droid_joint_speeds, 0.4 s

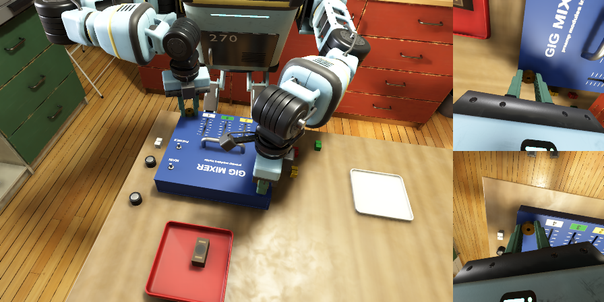R joints 130 36 -91 116 -82 91 -115, 437 -126 908, -2 -1 -100, -27 96 -1, 24. L joints 121 3 -77 43 81 -99 119, 663 68 910, -1 -1 -100, -98 18 1, 25. Torso joints 340. Base. Camera 1014 -5 1420, -65 -2 -76, -5 100 2

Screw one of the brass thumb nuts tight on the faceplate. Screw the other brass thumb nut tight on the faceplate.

[0.09, -0.01, -0.10, -0.01, 0.05, -0.07, 2.06, 1.00, 0.05, -0.01, -0.13, -0.04, 0.13, 0.04, -2.10, 1.00, 0.000, 0.000, 0.000, 0.000]
